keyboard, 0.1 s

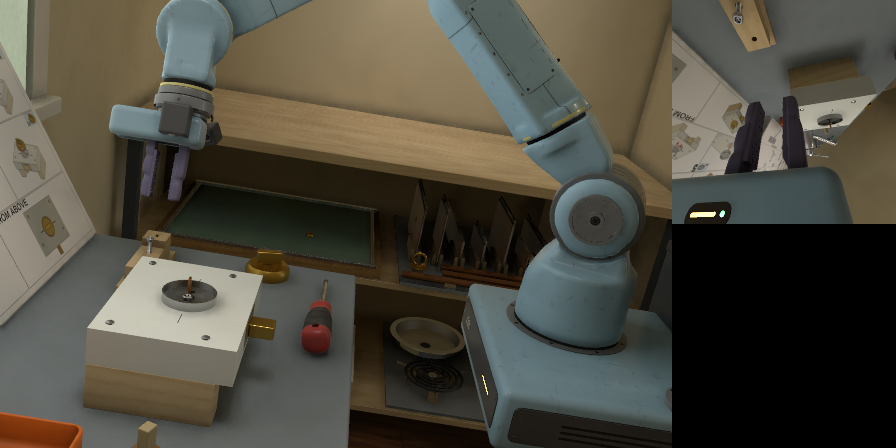R -151 284 857, -1 93 -38, 100 0 -4, 20. Camera 411, 5 33 94, 99 -16 0

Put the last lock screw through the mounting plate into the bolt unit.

> a5 f11 w13
